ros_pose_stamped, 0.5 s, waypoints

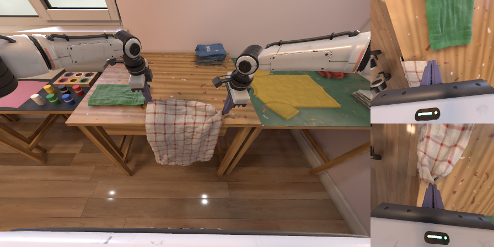R 578 -175 874, 21 0 -98, 97 9 21, 2. L 638 182 889, 21 0 -98, 98 1 21, 2. Base. Camera 146 1 1303, 63 1 -77, 1 -100 0
right_pose: {position: {x: 0.5782, y: -0.1755, z: 0.8735}, orientation: {x: 0.670, y: 0.735, z: 0.070, w: 0.079}}
right_gripper: {position: 0.0019}
left_pose: {position: {x: 0.6385, y: 0.1815, z: 0.8887}, orientation: {x: 0.700, y: 0.706, z: 0.074, w: 0.074}}
left_gripper: {position: 0.0019}
base: {forward: 0.0000, left: 0.0000, turn_left: 0.000}

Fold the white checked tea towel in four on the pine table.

right_gripper: {position: 0.0000}
left_pose: {position: {x: 0.6383, y: 0.1816, z: 0.8889}, orientation: {x: 0.700, y: 0.706, z: 0.075, w: 0.074}}
left_gripper: {position: 0.0048}
base: {forward: 0.0001, left: 0.0000, turn_left: 0.000}
